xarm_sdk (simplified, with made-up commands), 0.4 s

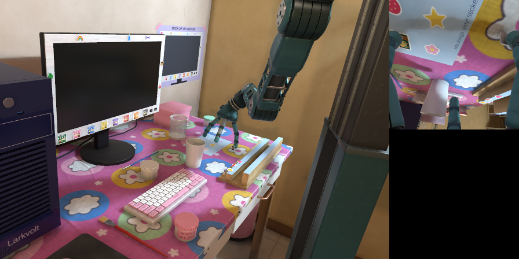R 256 -401 52, 17 36 -92, -82 56 7, 148, tips 0 -84 152, 73 42 152, -73 42 153. Base. Camera 188 798 548, 14 -92 -36, -98 -19 11
arm.set_servo_cartesian([255.6, -401.2, 52.0, 175.5, 23.2, -126.2])
arm.set_gripper_position(850)
arm.move_thumb(0.0, -84.4, 152.3)
arm.move_index(73.3, 42.3, 152.5)
arm.move_middle(-73.0, 42.1, 152.7)
base.move(0.0, 0.0, 0.0)

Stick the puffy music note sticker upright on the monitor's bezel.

arm.set_servo_cartesian([252.7, -409.8, 45.8, 176.6, 20.6, -125.8])
arm.move_thumb(0.0, -84.5, 152.2)
arm.move_index(73.5, 41.8, 152.6)
arm.move_middle(-73.1, 41.7, 152.8)
base.move(-0.1, 0.0, 0.0)
